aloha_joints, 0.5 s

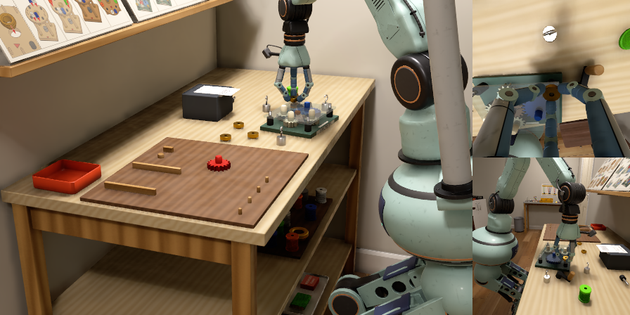R joints 44 24 101 10 48 84, 343 -341 59, 0 0 -100, -70 -71 0, 23, tips 0 -19 146, 17 11 146, -17 9 146. Torso joints 155. Base. Camera -100 1387 554, 32 -88 -36, -94 -33 -1
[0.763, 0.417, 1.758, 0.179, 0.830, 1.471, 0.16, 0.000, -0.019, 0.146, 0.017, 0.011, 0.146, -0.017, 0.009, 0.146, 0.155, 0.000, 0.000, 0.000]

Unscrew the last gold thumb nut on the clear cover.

[0.763, 0.416, 1.754, 0.177, 0.835, 0.298, 0.06, 0.000, -0.005, 0.140, 0.001, -0.001, 0.136, 0.001, 0.000, 0.136, 0.155, 0.000, 0.000, 0.000]
